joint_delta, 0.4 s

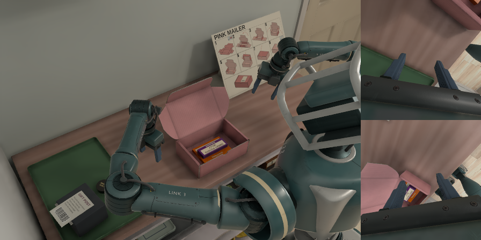R joints 118 56 -104 114 -77 80 104, 442 -210 201, 20 14 -97, -71 -66 -24, 65. L joints 102 55 -100 97 -80 85 -31, 482 269 127, 2 -8 -100, -96 -29 1, 63. Torso joints 372. Base. Camera -245 635 1021, 61 -41 -68, -56 -83 0

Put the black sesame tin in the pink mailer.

R501500500499501501500500 L502538482370486524402500 B500500500
